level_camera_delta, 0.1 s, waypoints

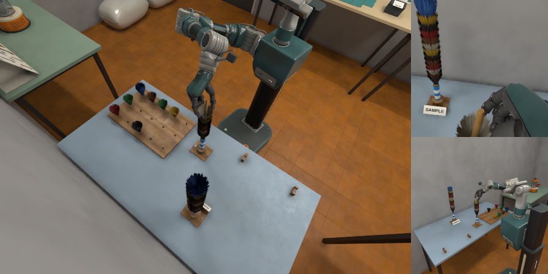R 35 565 435, 28 89 -36, -78 -1 -62, 32, tips 15 14 124, 15 79 125, 6 44 69, -10 41 62, -21 40 56. Base. Camera 898, 6 87 49, 100 -6 0

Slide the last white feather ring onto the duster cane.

R500506500501501501501t500499500i500501500m500500500r500499501l500500500 B500500500
